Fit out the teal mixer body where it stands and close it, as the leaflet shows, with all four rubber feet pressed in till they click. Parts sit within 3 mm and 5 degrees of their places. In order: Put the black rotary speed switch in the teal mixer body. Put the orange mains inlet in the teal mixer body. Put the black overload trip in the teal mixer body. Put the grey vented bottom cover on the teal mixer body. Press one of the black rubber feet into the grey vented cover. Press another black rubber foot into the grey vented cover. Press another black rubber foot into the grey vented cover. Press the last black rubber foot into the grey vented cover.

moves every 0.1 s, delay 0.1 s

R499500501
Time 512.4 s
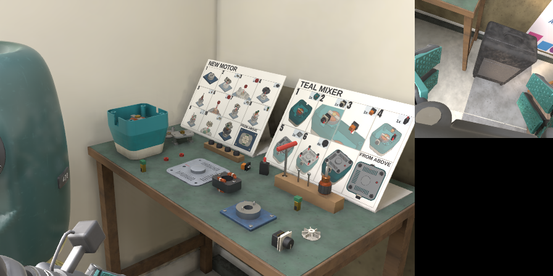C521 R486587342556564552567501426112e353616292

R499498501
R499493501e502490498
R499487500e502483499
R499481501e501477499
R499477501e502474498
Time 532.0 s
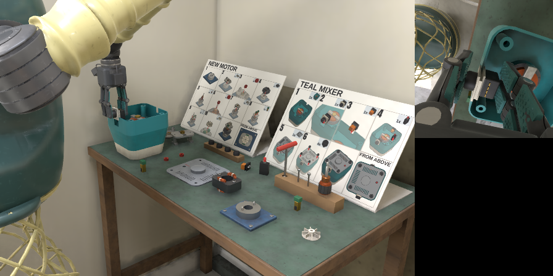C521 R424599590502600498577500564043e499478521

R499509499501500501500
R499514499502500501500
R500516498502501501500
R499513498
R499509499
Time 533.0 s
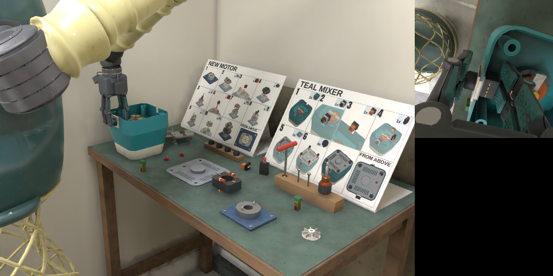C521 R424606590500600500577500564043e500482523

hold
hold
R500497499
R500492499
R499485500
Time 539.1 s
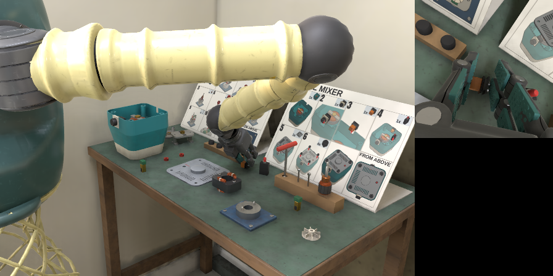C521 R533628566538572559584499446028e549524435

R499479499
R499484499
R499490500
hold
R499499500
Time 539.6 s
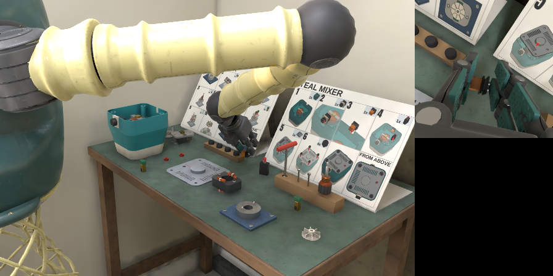C521 R533619566538572558584499446028e549517433

hold
hold
R497496501
R494490503500499501500
R487483507499497501500
R480477512499495500500
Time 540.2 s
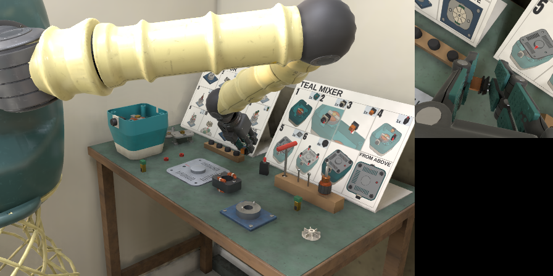C521 R532617566537572559585500447028e548515433

R470474518498493500500
R462473523498491501500
R458475525498489501500
R457477526498487501500
R456479526499485501500e491480530
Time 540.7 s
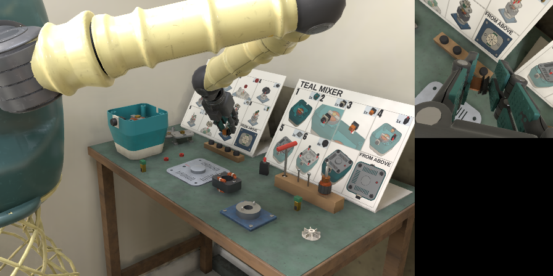C521 R516603576527574561592499460028e545503445

R456481526499483501500e490480529
R458484525498482501500
R461486523498481501500
R464487521499481501500
R467488519499481501500
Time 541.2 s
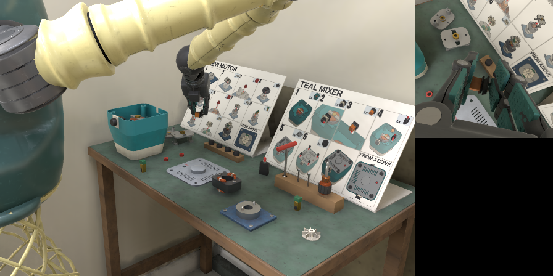C521 R493594590507577564600499490028e539489461

R469490517499481500500
R470492517499481500500
R476494513499485500500
R482496509499488500500
R486497507499490500500e469470526
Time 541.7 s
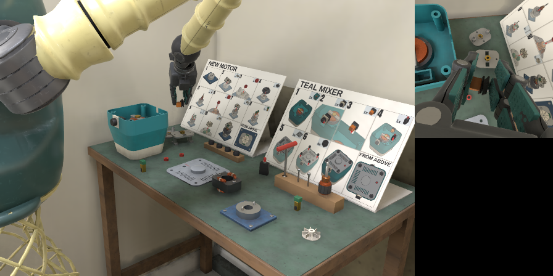C521 R477588599485578561597500524028e526471476

R486496508500491500500e484488518
R482497509500489500500e513522504
R479498510499486500500
R477499510499484500500
R476498513500482500500
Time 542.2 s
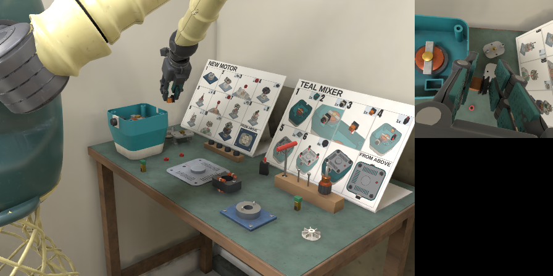C521 R468586605473579555590500544028e524472482

R472501514500484500500
R472509515500489500500
R479513512500495500500
R489513505
R496509500
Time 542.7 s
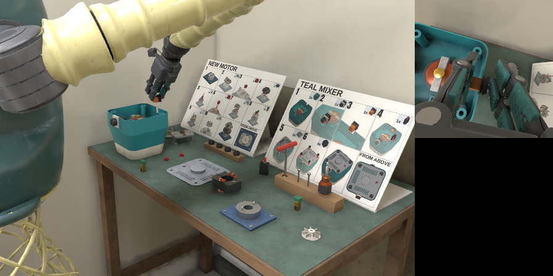C521 R455589612461580547577500563028e530492489

R499505499
hold
hold
hold
R499502499501499500500
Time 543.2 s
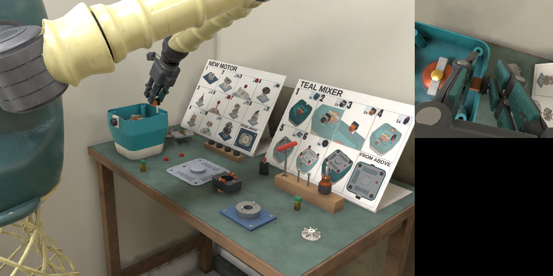C521 R454591613461580547577500563028e530493490

R499506500
R499509501
R498510500500500499500
R497507500
R498503501500500500500
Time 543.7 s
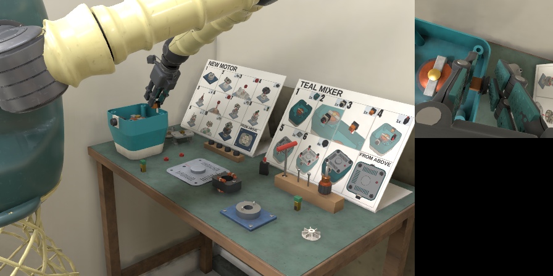C521 R454594613461579547577500564028e530495491

R499503500503500503500
R500505498506500505500
hold
R499501499502500501500
hold
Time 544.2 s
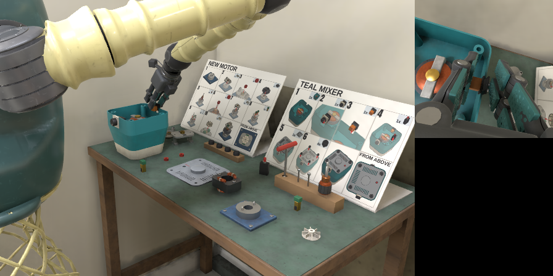C521 R454596613458575551577500564028e533499489

hold
R499503499
R500505499501500501500
R500507499502500502500
R500508499503500502500e505516498
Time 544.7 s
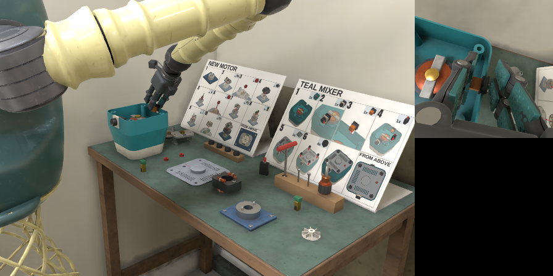C521 R454597613457574552577499564028e533500489

R499507499e503512500
R499506499e502510501
Re503509499
R499503499e503509499
Re502507500
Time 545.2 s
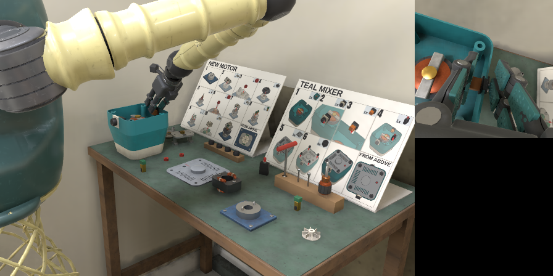C521 R455600613456572554577499564028e534503488

hold
R499503499499499500514
R499503499499499500512
R499502500500500500500
hold
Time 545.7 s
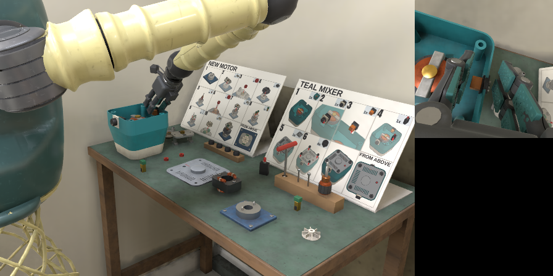C521 R455601612455572553576500565041e535505488

R498499499
R499495499
R500489499
R500480498500501500500e500491494
R504473496500503500500e499482490
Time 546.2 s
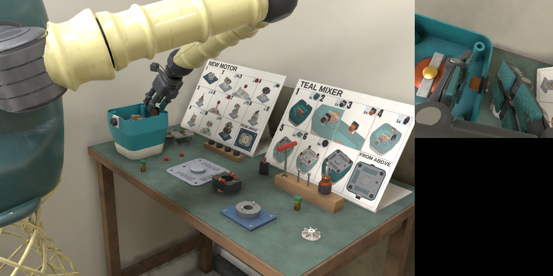C521 R455598612455572553576499565040e535503487

R516475489499508499500e498471483
R530483481499513499500e495460478
R540492476499515499500e490454477
R542499474499515499505
R539504476499515499500e484462488
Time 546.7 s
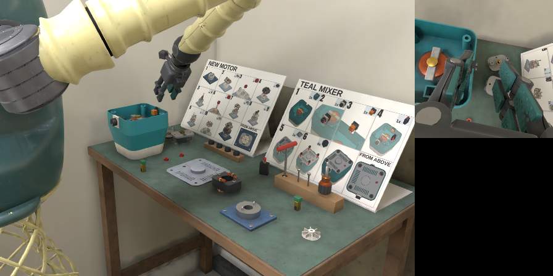C521 R468588605466573559586499550040e530481478

R535506478498513499500e502490481
R535508477498513500500e523521467
R541511474498515500500e529534459
R543512473499516499500e525533459
R541512474499516499500e520529462
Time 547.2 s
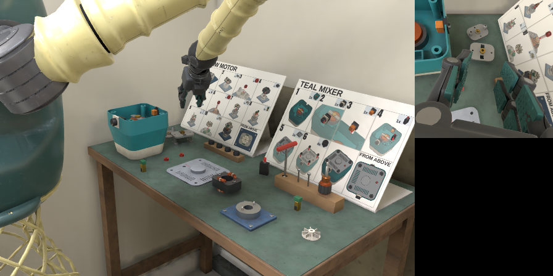C521 R490591592483575564597500526045e534479461

R541512474498516499500e516526465
R543514473498516499500
R544514473498517500500
R543515473498517500500
R542515474498516500500
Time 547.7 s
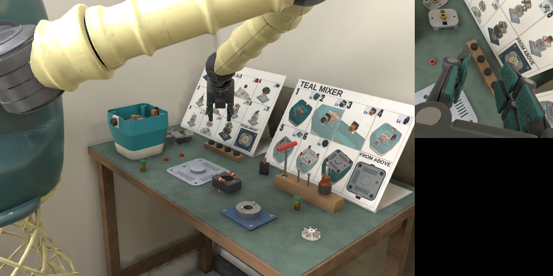C521 R514597578503577564600500495045e543493440

R541516475499516500500
R541517475499516499500
R540519475498515500500
R535519478498513500500
R527519483499509500500
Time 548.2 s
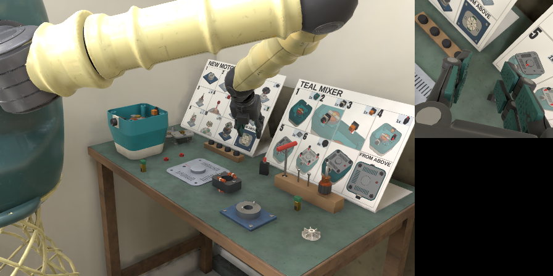C521 R538606564521578559594500466045e546503425

R519517487500505499500
R512513491500502499500
R506508495
hold
hold
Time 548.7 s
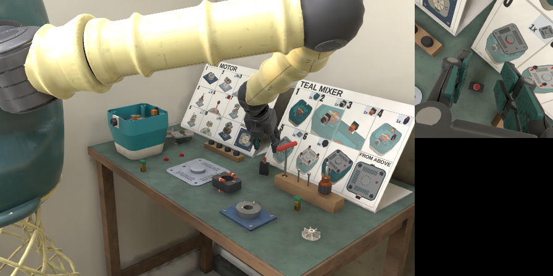C521 R548614558526579556591500458045e546508421

hold
hold
R499504500
R499508500
R499515501500501500500
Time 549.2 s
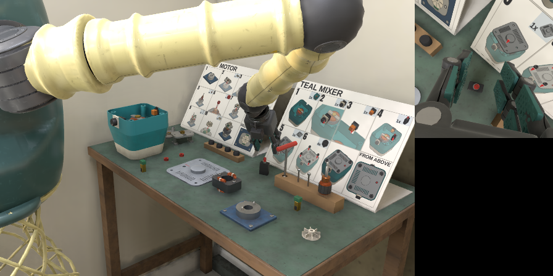C521 R548615558526579556590500457045e547509421

R499519501
R498521500
R498519500500500500488
R499514500
R499508500
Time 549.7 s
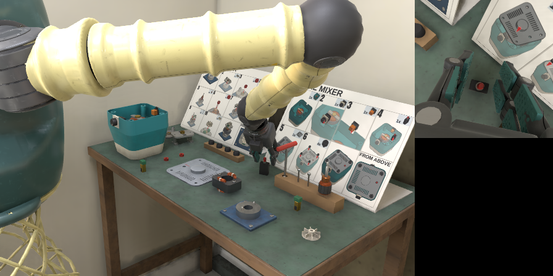C521 R548625558527579555590500457035e548515424

hold
R499501499
hold
R499500500500500500485
hold
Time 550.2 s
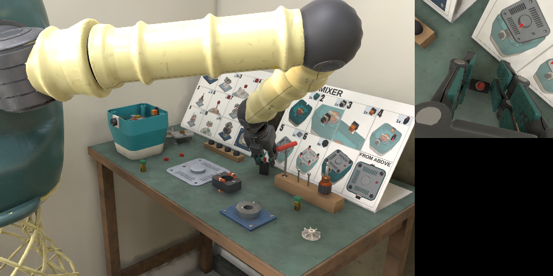C521 R548626558527579555590500457033e548517424

hold
hold
R499498500
R499495500
R499491499
R499486499
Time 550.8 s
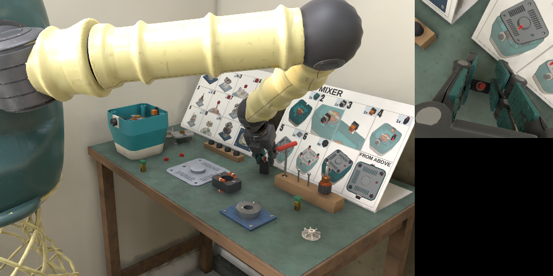C521 R548625558527579555590500457027e548516424

R499481500
R499478500e498490498
R498481500e498491499
R498487500e499493501
R499493500e499494505
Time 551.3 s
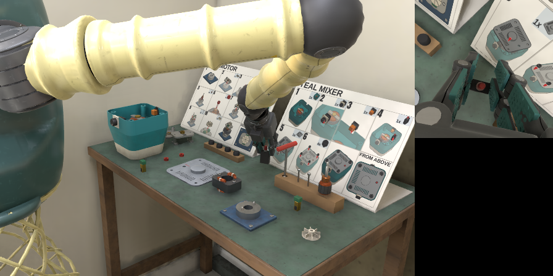C521 R548616558527579555590500457027e547510421

Re500498504
hold
hold
hold
R496498501500499500500
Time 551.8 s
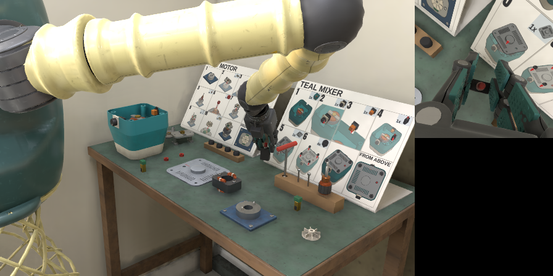C521 R548614558527579555590500457027e547509421

R493494502500497500500
R487489504500495500500
R480485507499492501500
R471482511499489501500
R463480514499486501500
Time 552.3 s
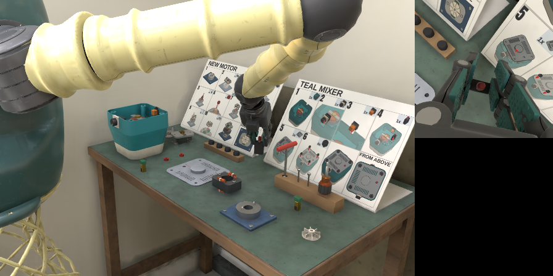C521 R541608561520579557594501466027e546504422

R458479515499485501500
R455479516499484501500
R454480517498484501500
R454481517498484502500
R453482517498483502500e488472531
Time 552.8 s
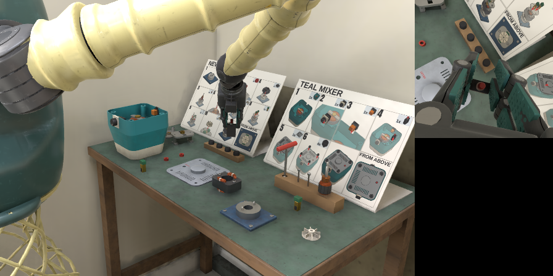C521 R518597569503581559600501494027e542489433

R453482517499483501500e489478530
R453483516499483501500e491485529
R453484517498483501500e495494526
R452485517498484501500e499505525
R452486517499484501500e502512524
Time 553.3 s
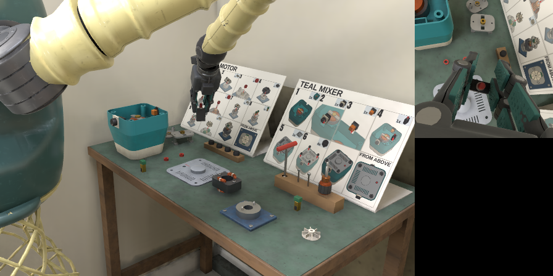C521 R493588578484583554597503525027e536477448

R452487517499483501500
R452488517499483501500
R451490517498484501500
R451493517498484500500
R453499517499485500500
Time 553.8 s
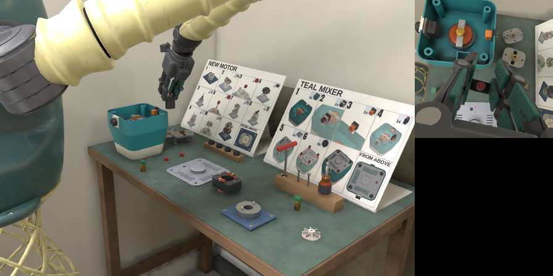C521 R467581588468584543585505553027e535482462

R457506515500488501500
R470516510500493501500
R483524505
R492521502
R497514500
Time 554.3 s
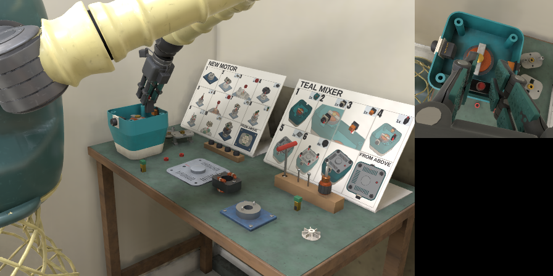C521 R451588594461585537576506565027e533488479

R499507499
R499502499500500499500
R499500499
hold
hold
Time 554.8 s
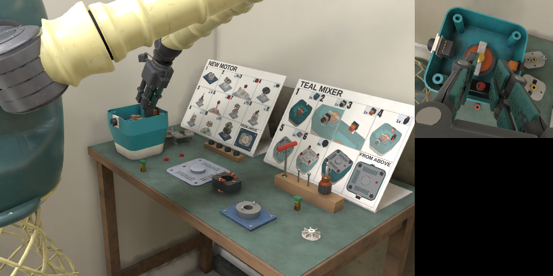C521 R450591594462585537576506565027e532489481

hold
R499507499
R499513499501501500500
R499514500
R499511500e499505506
R499506501
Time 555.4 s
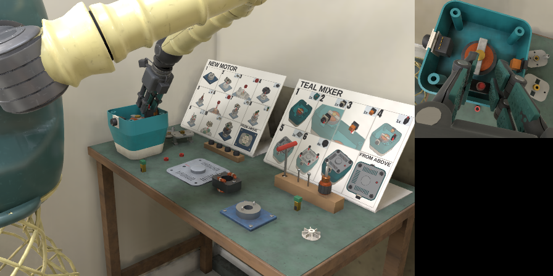C521 R450595594462584538577506564027e532490483

R499503503
R500503500504500500500
R500504496508500501500
R500504496
R500503499502500500500
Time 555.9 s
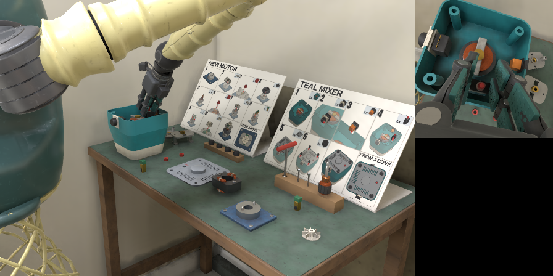C521 R451597593461581544577502564027e532490482

hold
hold
R499503499502500500500
R499506498503500500500
R500508498503500500500
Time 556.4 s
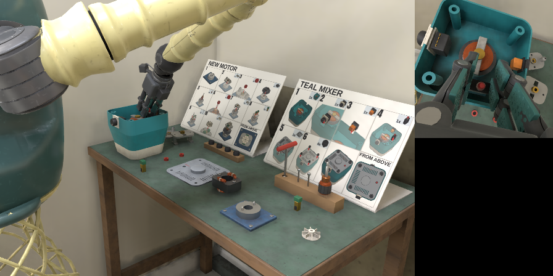C521 R451598593461580545576501564027e532490482

R500509498503500500500
R499509499
R499507499
R499504499
hold
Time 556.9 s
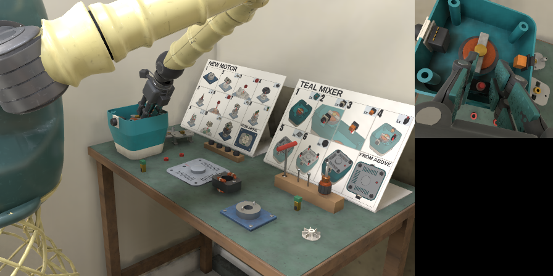C521 R451602593460579548576499565027e532490483

hold
R499503500500500500514
R499503500500500500513
hold
hold
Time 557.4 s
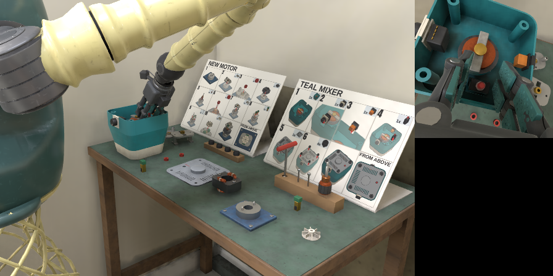C521 R451602593460578548576500565040e532491483

R498497499
R499493499
R499485499
R499476499500501500500
R502475497500506500500
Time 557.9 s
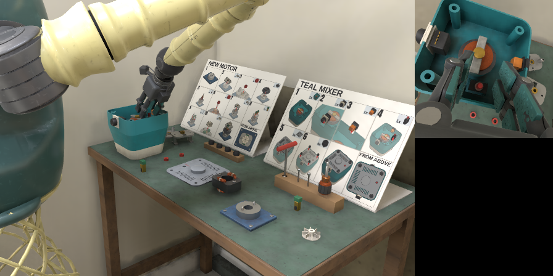C521 R451597593460578548577499564040e533489481

R506483495500511500500
R507490493500515500500e492477494
R509494491500517500500
R512497490500518500528
R513499490500518500500
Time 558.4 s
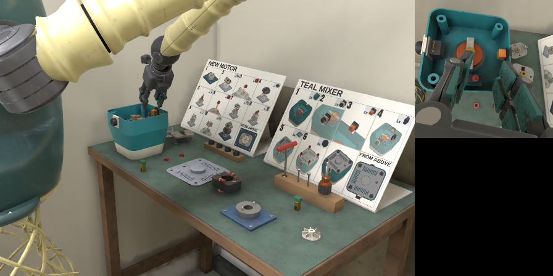C521 R456590590473578556590499544040e530479475

R512500490501518500500
R511501490501518500500
R513501490501519500500
R513502490500519499500
R512503490500518499500
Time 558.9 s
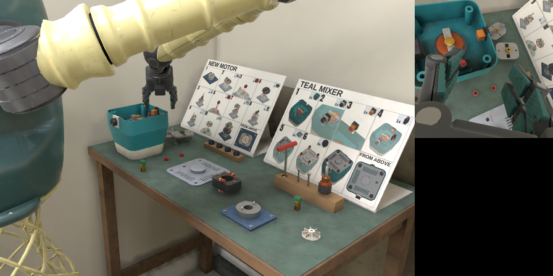C521 R463589584494578563599500510068e539492466

R511503490501518500500
R512503489501518500500
R513504489500518499500
R513505490500518499500
R511505491500518499500
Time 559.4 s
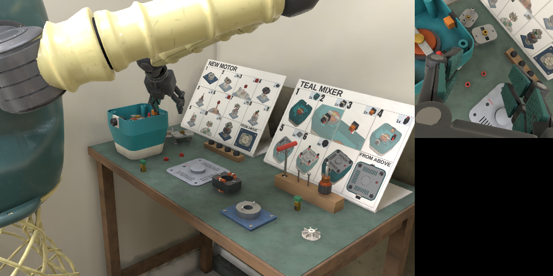C521 R471591579515577562597500476068e541498465

R512505490500518499500
R512506489500518499500
R512507490500518500500
R511508490500518500500
R511508490500518499500
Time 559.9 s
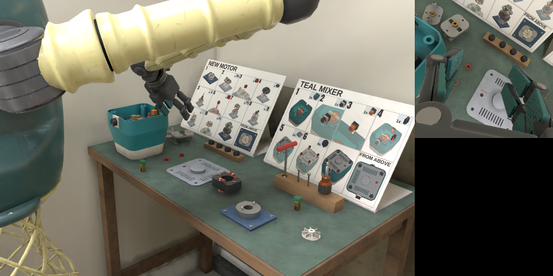C521 R478594573535577554583500445068e541502468

R511508490500518499500
R511509490500518499500
R510509491500518499500
R510510491499518499500
R509511491499519499500
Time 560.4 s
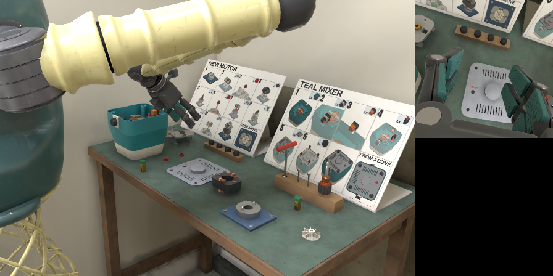C521 R485598568552576540560500420068e541507474

R509511491500519499500
R509511491500518499500
R508512492500518499500
R508513492500518499500
R507513493500518499500
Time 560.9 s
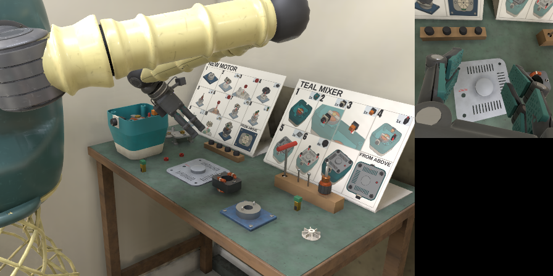C521 R490604564563575519529500404068e540513480

R506514493499518499500
R505514494499518499500
R505515494500518499500e495507514
R504515495500518499500e494501515
R503515495500518499500e495504513
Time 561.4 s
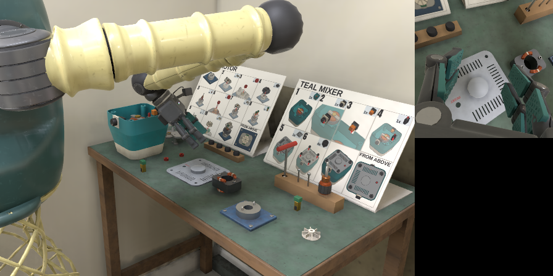C521 R494612560566575497495500400068e538520487

R502517496500517500500e493502515
R502519497500514500500e492501516
R502519497500511499500e496507510
R500515498500506500500
R500510498500503500500
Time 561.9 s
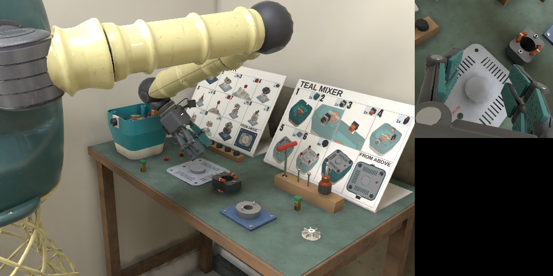C521 R496621559564574479469500405068e534521494

R500505499
hold
hold
hold
R499504499500499500500
R499509498
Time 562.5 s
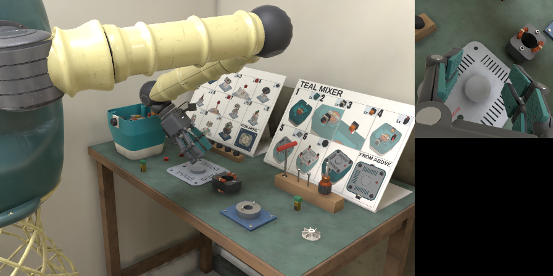C521 R496623559563574478468500405068e534524495

R499515498500499500500
R499519499500499500485
R498516499500499500500
R498511499
R499505499
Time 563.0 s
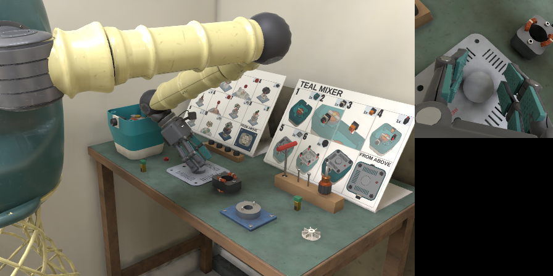C521 R496631558564574479469499405053e534528496

hold
hold
R499500500500500500485
hold
hold
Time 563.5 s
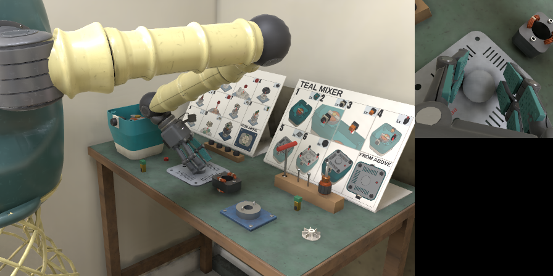C521 R496632558564574479469500405050e534529496

hold
R499498500
R499495500
R499489499
R499482499
